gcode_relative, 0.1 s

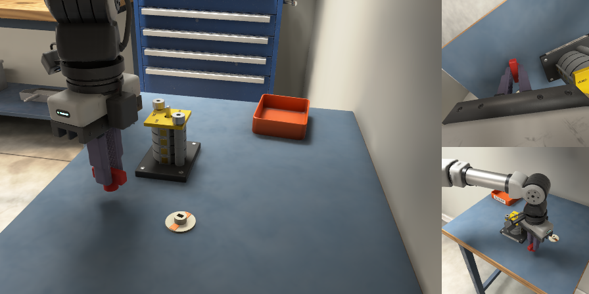R 593 -350 47, 1 -1 -100, 61 79 0, 13. Camera 627 -784 322, 23 84 -49, 97 -25 3

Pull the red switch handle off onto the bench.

G91 G1 X0.3 Y0.1 Z-5.3 A-0.2 B-0.1 C-0.9 S29.9
